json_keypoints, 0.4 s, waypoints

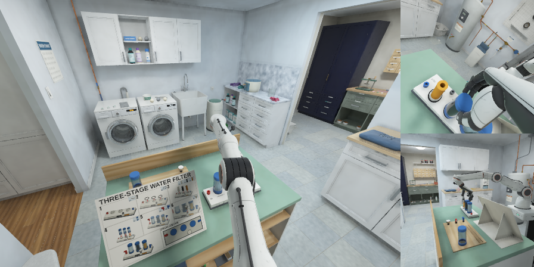R 669 -183 1021, 0 0 -100, -93 -37 0, 52, tips 21 29 177, 34 103 179, 9 102 178, -14 61 80, -31 59 73. Base. Camera 32 138 1644, 86 -18 -48, -20 -98 0
{"arm": {"points": [669.1, -183.3, 1141.2, 702.5, -169.6, 1021.2, 635.5, -196.1, 1021.1], "thumb": [21.4, 29.0, 177.0], "index": [34.2, 103.1, 178.6], "middle": [8.9, 101.6, 178.2], "ring": [-14.5, 60.5, 79.6], "little": [-31.3, 59.0, 72.5]}, "base": [0.0, 0.0, 0.000]}

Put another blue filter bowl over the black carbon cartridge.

{"arm": {"points": [668.8, -183.5, 1143.9, 702.0, -156.6, 1024.0, 636.1, -209.8, 1023.7], "thumb": [21.7, 22.9, 177.0], "index": [34.2, 109.0, 178.6], "middle": [8.9, 109.3, 178.3], "ring": [-14.5, 59.5, 83.1], "little": [-30.3, 56.5, 76.0]}, "base": [0.1, -0.1, 0.000]}
